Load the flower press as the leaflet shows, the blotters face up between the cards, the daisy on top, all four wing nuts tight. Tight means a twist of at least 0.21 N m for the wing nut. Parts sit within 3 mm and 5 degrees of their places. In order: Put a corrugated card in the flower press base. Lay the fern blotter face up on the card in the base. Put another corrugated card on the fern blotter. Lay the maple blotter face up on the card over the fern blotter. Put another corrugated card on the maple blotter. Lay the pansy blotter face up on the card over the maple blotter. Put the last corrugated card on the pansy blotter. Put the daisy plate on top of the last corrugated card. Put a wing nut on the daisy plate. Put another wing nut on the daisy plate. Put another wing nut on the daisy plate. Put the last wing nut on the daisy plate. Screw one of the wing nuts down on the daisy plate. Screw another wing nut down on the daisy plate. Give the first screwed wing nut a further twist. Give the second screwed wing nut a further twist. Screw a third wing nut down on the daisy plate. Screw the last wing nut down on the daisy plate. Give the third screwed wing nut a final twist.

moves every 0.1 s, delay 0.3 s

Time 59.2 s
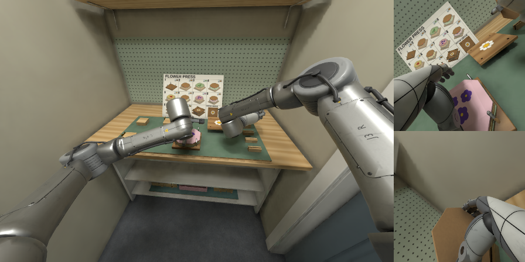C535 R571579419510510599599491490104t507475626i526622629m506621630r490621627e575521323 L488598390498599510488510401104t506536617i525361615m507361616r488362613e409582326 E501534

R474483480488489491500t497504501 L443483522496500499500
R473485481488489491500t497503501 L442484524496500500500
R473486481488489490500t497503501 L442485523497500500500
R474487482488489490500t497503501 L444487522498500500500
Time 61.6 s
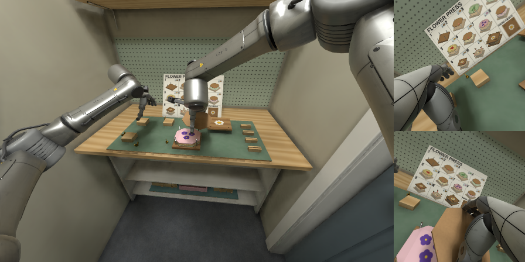C535 R495583388493598519526483595104t507475626i526622629m507621630r490621627e553493310 L436582411500600499487499401104t506538615i525361615m506360616r488360612e387566318 E501534

R487523502496495497500t497504501
R495514500498498499500t497504501
R500507499t497503501m500499500
Rt497503501
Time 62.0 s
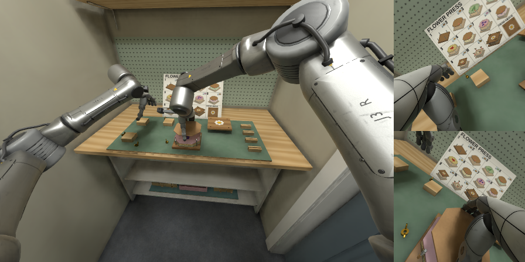C535 R486596389501600507513493599104t507475626i526622629m506621630r490621627e546506317 L436582411500600499487499401104t506538615i525361615m506360616r488360612e387566318 E501534

Rt497503501
Rt497503501
Rt497503501
Rt497503501
Rt497503501
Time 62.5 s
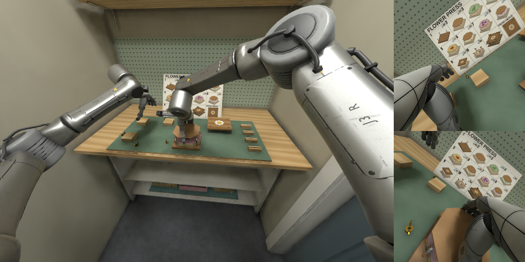C535 R486598389501600506512494599104t507474626i526622629m506621630r490621627e546507318 L436582411500600499487499401104t506538615i525361615m506360616r488360612e387566318 E501534

Rt497504501 L501500499
Rt497504501i499496501
Rt497503501
Rt497503501 L501500499
Rt497503501i500496502
R502501500501499500500t497503501
R503502500501499501500t497503501
R503504499501500502500t497503501
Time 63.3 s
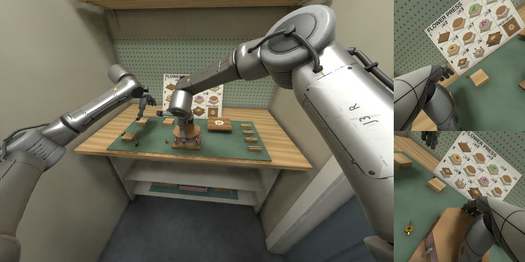C535 R486598389501600506513494599104t507475626i525622628m506621630r490621627e546507318 L437582411500600499487499401104t506538615i525361615m506360616r488360612e387566318 E501534

R502507499501500502500t497503501
R501510499t497504501
R501514499t497504501e494505502
R500514499t497503501
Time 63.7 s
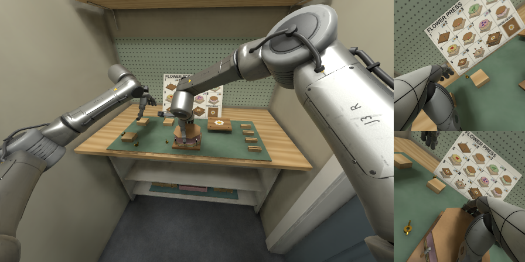C535 R487599390499600507512493599104t507474626i525623629m506621630r490621627e547507318 L437582411500600499487499401104t506538615i525361615m506360616r488360612e387566318 E501534

R500511499t497503501
R501508499t497503501
Rt497503501
Rt497503501
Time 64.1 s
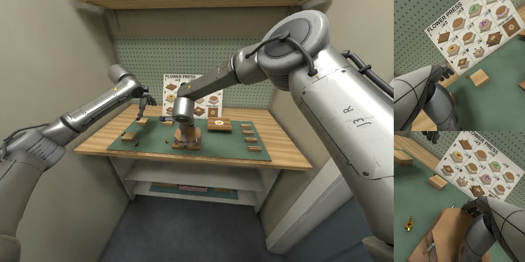C535 R487604390499600508512493599104t507475626i525623629m506621629r490621627e545509319 L437582411500600499487499401104t506538615i525361615m506360616r488360612e387566318 E501534

Rt497503501
Rt497503501
Rt497504501i500496501r499497501 Lt500496503i500499499
Rt497504501 Lt503473515i501495498m500495501r500498500
Rt497503501 Lt510429521i503489494m499486500r498494499
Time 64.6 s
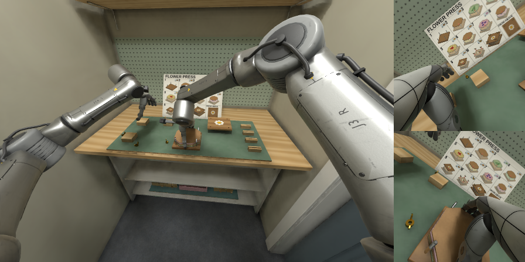C535 R487606390499600508512493599104t507474626i525623629m507621629r490621627e544510319 L437582411500600499487499401104t506538615i525361615m506360616r488360612e387566318 E501534

Rt497503501r500497501 Lt517391504i504488492m499480497r496492499
Rt497503501 Lt521388475i503493495m498481494r494488495
Rt497503501 Lt516423466i501496496r495492497
Rt497503501 Lt508465476i500497497m499496498
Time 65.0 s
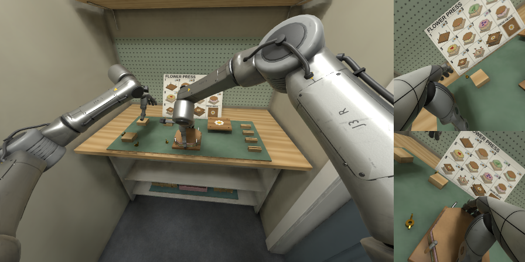C535 R487606390499600508512493599104t507475626i525622628m506621629r489621627e544510319 L437582411500600499487499401104t514474637i527350609m506346615r486354611e387566318 E501534

Rt497503501 Lt503490490i500498498r499498499
Rt497504501 Lt501495494r499498498
Rt499502501i500498501r500498501
R500500499t500499500i500500501m500500501r500500501
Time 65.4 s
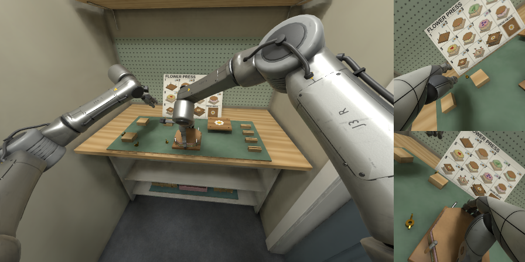C535 R487606390499600508512493599104t507474626i525622628m506621629r489621627e544510319 L437582411500600499487499401043t529399605i529345605m504335610r482345607e387566318 E501534

R500499499i500501500m500501500r500501500
Rt500499499i500500499m500501499r500501499
R501499498t500499499i500500499m500501498
R501499498t500498498i500501498m500502498r500501498
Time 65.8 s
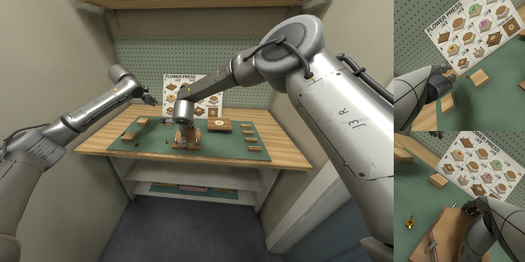C535 R487605390499600508512493599104t507473626i525624628m506622630r489623627e544510319 L437582411500600499487499401040t530396601i529345605m504335610r481344605e387566318 E501534

Rt500497495i500506495m500506496r500505496 L505501500499498499500
Rt500492491i500511491m500511492r500512491 L512502503498495496500
R501495499t499487488i499513489m500513490r500515488 L524505506495492492500
R501486498t498482488m500510491r500511491 L538507509491487487500
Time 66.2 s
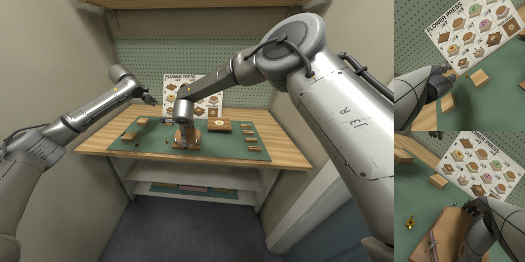C535 R487605389499600508512492599104t507475626i525626625m507625627r489625624e545509319 L437582411501600498489499401040t530396601i529345605m504335610r481344605e388566318 E501534

R505474500499503503500t498478486m500506494r500506494 L547507511489483484500
R509463501497507507500t498483488m500503498 L549504511489482483500
R516457505495512512500t500496495 L548501509489482482500
R524457510493516517500m500501500 L547499506489482482500
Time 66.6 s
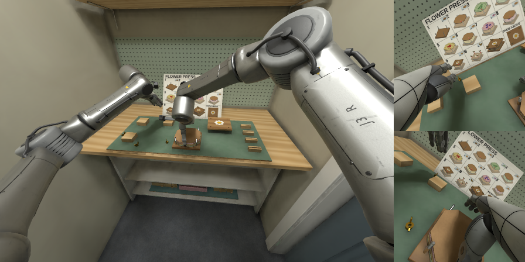C535 R487599389497600507514493599104t506465620i525639615m507638616r489639613e547506318 L453585414520597488506486401040t530396601i529345605m504335610r481344605e401567325 E501534

R531463516491518520500 L548497505489481482500
R536471520490519521500 L548495504488481482500
R538480523491520521500 L549494502488481482500
R540487525492520521500 L550492501489481482500e530499506
